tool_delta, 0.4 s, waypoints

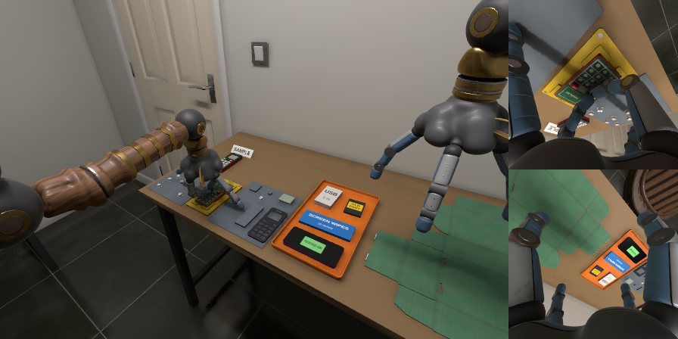R 334 313 397, 0 100 0, -78 0 63, 195, tips 0 -110 179, 109 0 179, 0 109 179, -109 0 179. L -186 528 719, -1 97 26, -57 20 -79, 3, tips 0 12 163, 141 0 162, 0 -11 163, -141 0 162. Base. Camera 1358, -3 53 85, 100 5 0

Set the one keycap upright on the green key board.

R500500500t500500500m500500500 L502502501500500500498t500499499i500500500m500502499r497500497 B500500500
